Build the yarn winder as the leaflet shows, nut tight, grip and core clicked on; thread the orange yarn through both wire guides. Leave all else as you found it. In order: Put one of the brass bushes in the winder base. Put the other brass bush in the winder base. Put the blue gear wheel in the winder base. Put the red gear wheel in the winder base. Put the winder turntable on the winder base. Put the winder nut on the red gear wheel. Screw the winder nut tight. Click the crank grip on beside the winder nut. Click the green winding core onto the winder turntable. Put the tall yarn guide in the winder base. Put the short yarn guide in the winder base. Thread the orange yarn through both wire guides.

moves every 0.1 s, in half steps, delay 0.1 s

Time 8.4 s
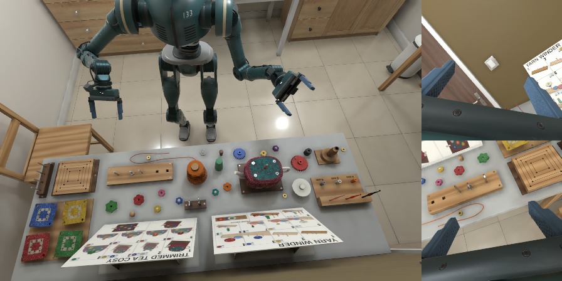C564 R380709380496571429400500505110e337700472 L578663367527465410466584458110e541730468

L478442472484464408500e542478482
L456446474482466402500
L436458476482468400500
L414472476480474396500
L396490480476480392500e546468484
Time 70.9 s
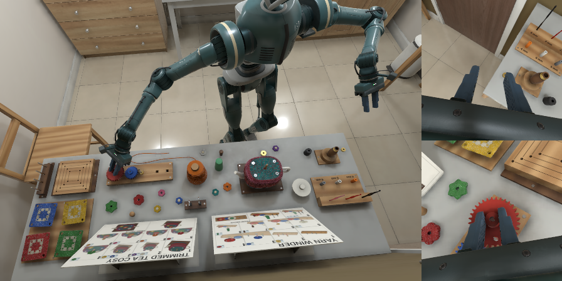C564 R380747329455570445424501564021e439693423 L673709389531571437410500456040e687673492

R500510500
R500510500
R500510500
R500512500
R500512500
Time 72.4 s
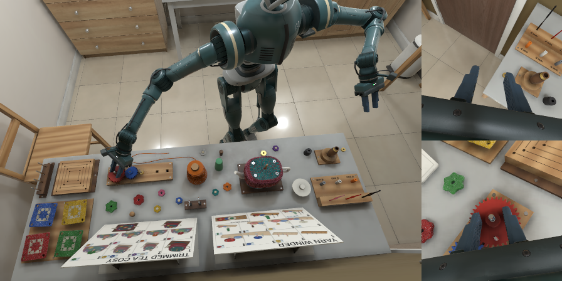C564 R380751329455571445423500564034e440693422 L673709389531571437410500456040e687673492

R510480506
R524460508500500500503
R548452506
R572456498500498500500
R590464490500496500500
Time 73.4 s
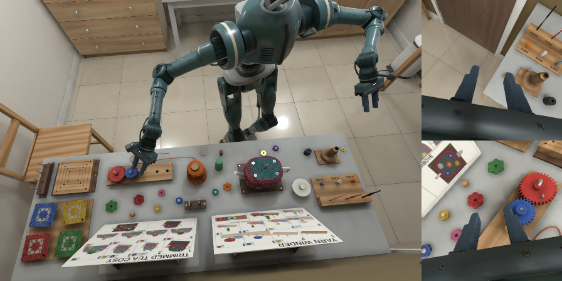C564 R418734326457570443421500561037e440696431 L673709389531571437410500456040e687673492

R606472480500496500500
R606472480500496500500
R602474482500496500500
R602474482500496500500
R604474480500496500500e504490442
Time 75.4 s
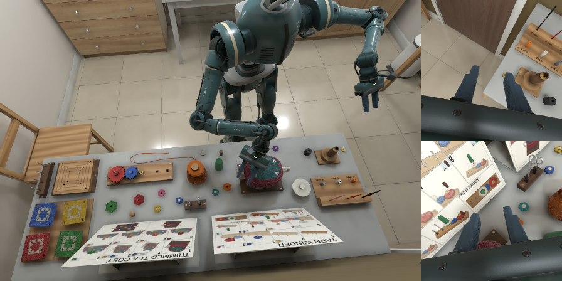C564 R535717312464569437413500550037e490707374 L673709389531571437410500456040e687672492

R610502494500496498500
R608502494500496498500
R608504496500496500500
R610510500500494500500
R608518504
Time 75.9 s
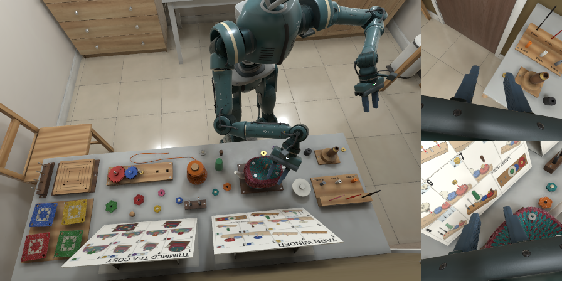C564 R565718311466569436411500546037e516705370 L673709389531571437410500456040e687672492

R604528510498496500500
R600538516498494500500
R594548520
R586556524500496500500
R578564530500496500500
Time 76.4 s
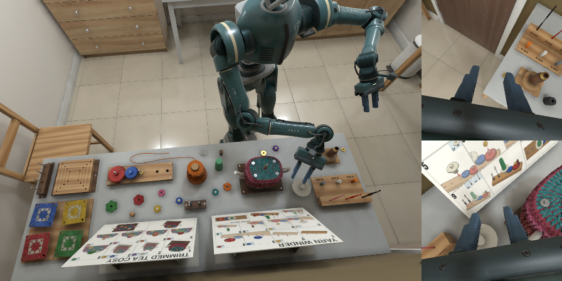C564 R592729316468568434410500543037e539703375 L673709389531571437410500456040e687672492

R562560530500496498500
R546548524500496498500
R526528514
hold
hold
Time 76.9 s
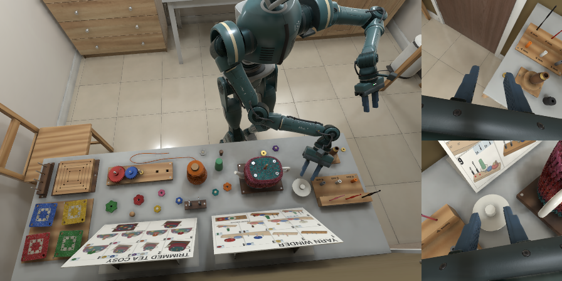C564 R603740321470568433409500541037e548703381 L673709389531571437410500456040e687672492

hold
R494514482
R490528464
R490536460500502500500
R492538468
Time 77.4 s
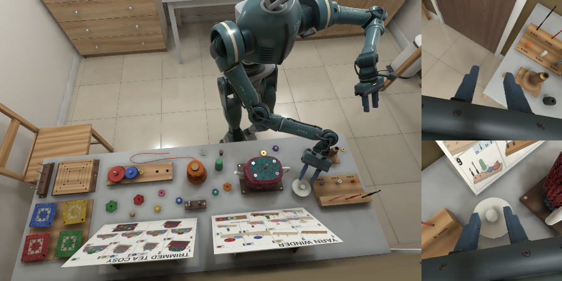C564 R601745315469568434409500542037e549701381 L673709389531571437410500456040e687672492

R496536482
R498532492
R500520498
hold
hold
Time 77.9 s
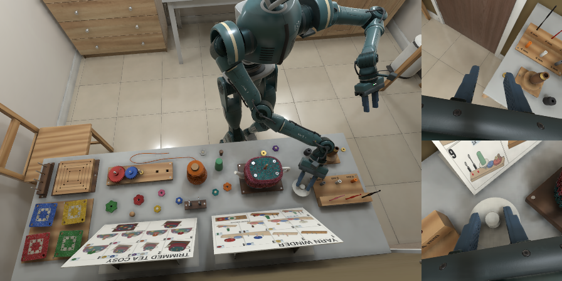C564 R601751313470568434409500542037e551700382 L673709389531571437410500456040e687672492

R498500500500500500463
hold
R500500500
hold
hold
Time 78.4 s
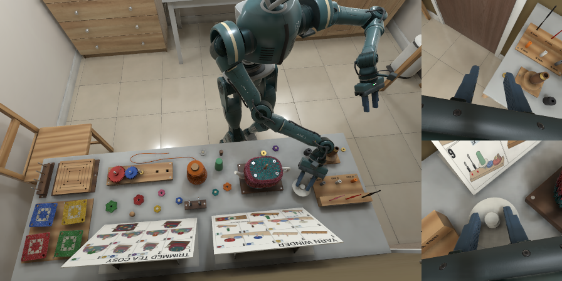C564 R600751313470568434409500542033e551700382 L673709389531571437410500456040e687672492

hold
hold
hold
R500496500
R500476500
R500454500
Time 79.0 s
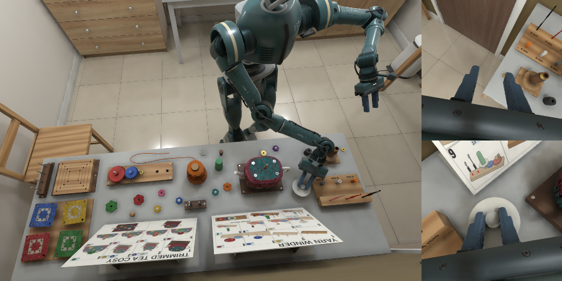C564 R600751313469568434409500542023e550700382 L673709389531571437410500456040e687672492

R502444500
R500446500
R500468500
R500488500
hold
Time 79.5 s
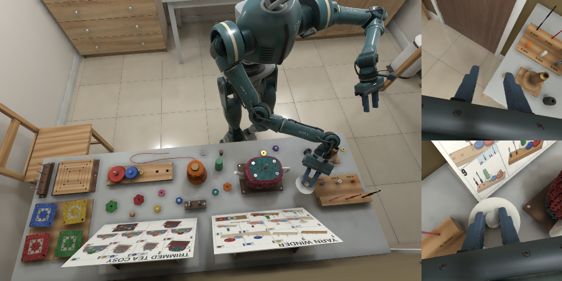C564 R600739313470568434409500542023e548699379 L673709389531571437410500456040e687672492

hold
R486482498
R468460498
R452442498500502500500
R442432496
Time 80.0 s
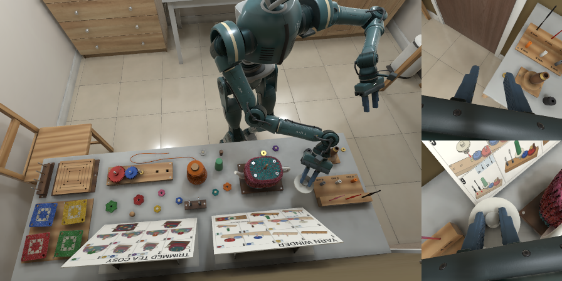C564 R594731312470568434409501542023e541701375 L673709389531571437410500456040e687672492

R436428496500502502500
R430430496500504502500
R424432496
R420440496500504500500
R420458496e444510492
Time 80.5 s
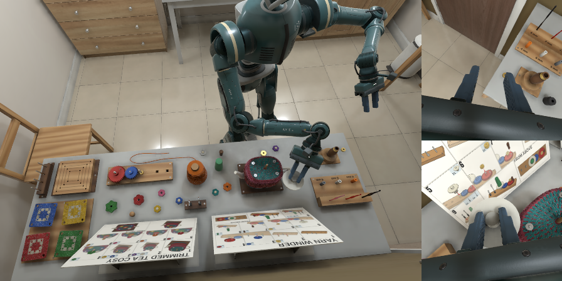C564 R575713311468568434410500544023e525701368 L673709389531571437410500456040e687672492

R420472496e466540520
R414486496500502502500e470552534
R406496496500504502500e452540526
R416498494
R434500496
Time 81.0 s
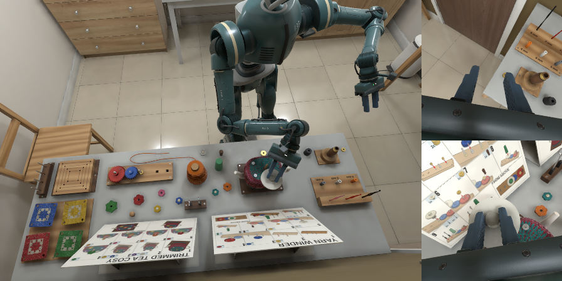C564 R551709310466568435411500546023e512710373 L673709389531571437410500456040e687673492

R462500498500502500500
hold
R498500500
hold
R500500500
B499497494
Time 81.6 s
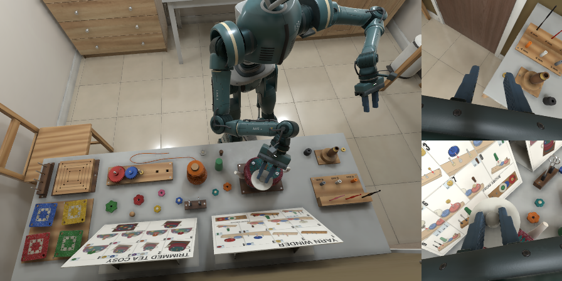C564 R546709309466568435412500547023e508710374 L673709389531571437410500456040e687673492

B497493480
B494487463
B491482448
B489478439
B489476434
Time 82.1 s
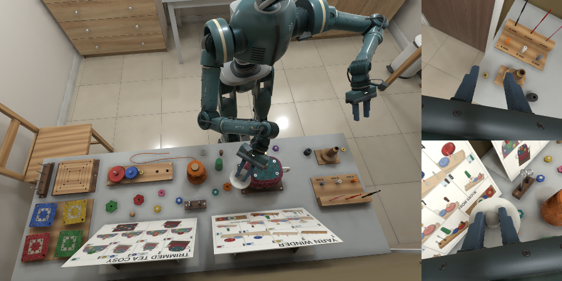C564 R514709312456568441420500560023e486710382 L651709372521571433404500470040e681673472

B489477436
B490480442
B492484452
B495489468
B498495486
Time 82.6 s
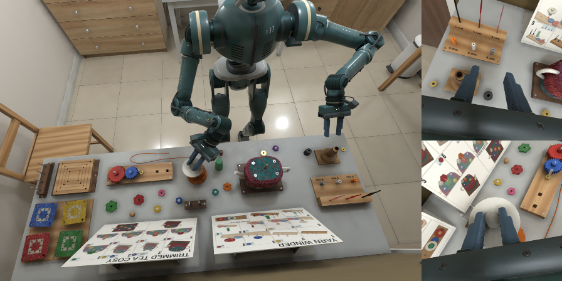C564 R473709324446568451433500574023e459710398 L619709355507571430401500490040e668673448

hold
hold
R478508508 B500500499
R450520516500502500500
R428530522
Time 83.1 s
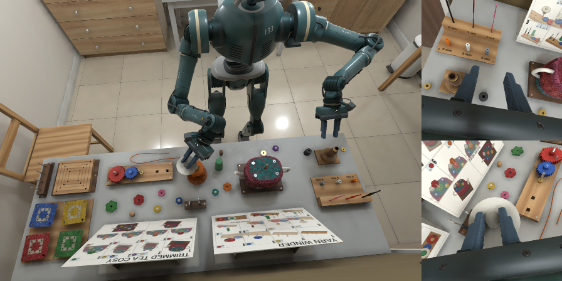C564 R467711326445568452434500575023e454712401 L618709355507571430400500491040e667673447

R418534526500502500500
R410538530500504500500
R408538532
R406540532500504502500e444506568
R408538530500504502500e450502566
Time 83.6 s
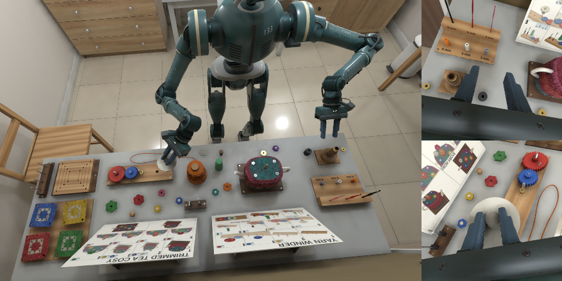C564 R442721334444568453436500577023e437714418 L618709355507571430400500491040e667672447

R410538530e450496566
R412536530500504500500
R428530524
R444524518
R470512510
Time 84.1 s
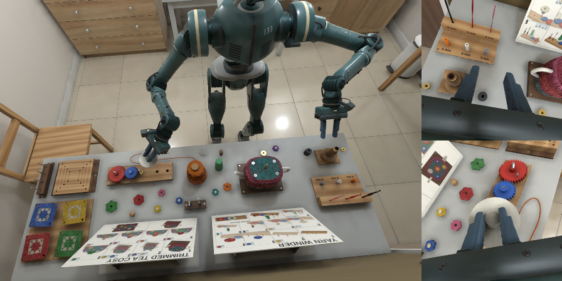C564 R421730341442568454438500578023e426712433 L618709355507571430400500491040e667673447

hold
R500500500
hold
R498500498
R486500488
R472502474
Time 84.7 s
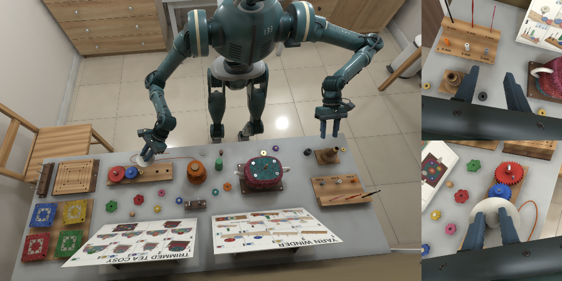C564 R419731340442568454438500578023e425712433 L618709355507571430400500491040e667673447

R464504466
R462504466500502498500
R468508472
R476512480
R488510490
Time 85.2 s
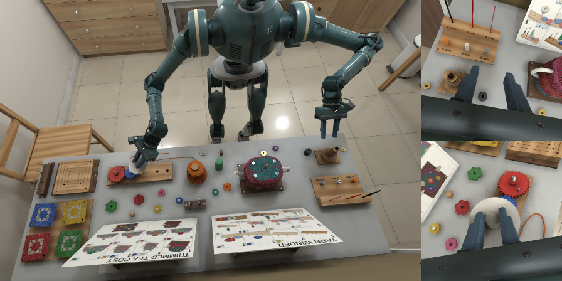C564 R410733332443568455439500579023e426710428 L618709355507571430400500491040e667673447

hold
hold
hold
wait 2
R500502500500498500500
R500506500
